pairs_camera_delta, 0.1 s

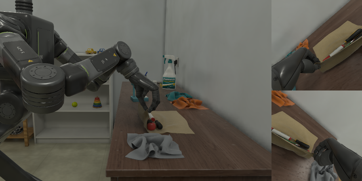R 41 65 808, -1 98 18, 100 1 3, 0, tips 16 45 121, 21 61 125, 4 56 125, -13 55 121, -27 56 109. L 26 29 1068, -2 98 19, -100 -1 -4, 0, tips 15 -42 125, 22 -55 127, 3 -48 126, -13 -47 122, -27 -49 110. Base. Camera 1108, 1 -98 -18

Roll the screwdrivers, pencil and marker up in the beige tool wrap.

R: position x=+0 y=+0 z=+0 thumb thumb_x=+1 thumb_y=+10 thumb_z=-4 index index_x=+0 index_y=-8 index_z=-3 middle middle_x=+0 middle_y=-4 middle_z=-2 ring ring_x=+0 ring_y=+0 ring_z=+0 little little_x=+0 little_y=+0 little_z=+0 | L: position x=+1 y=-1 z=+0 rotation rx=+0.0 ry=+0.0 rz=+0.3 thumb thumb_x=+1 thumb_y=-22 thumb_z=-9 index index_x=-2 index_y=+15 index_z=-6 middle middle_x=+1 middle_y=+7 middle_z=-4 ring ring_x=+0 ring_y=-1 ring_z=+0 little little_x=+0 little_y=+0 little_z=+0 | base forward=+0 left=+0 turn_left=+0.0
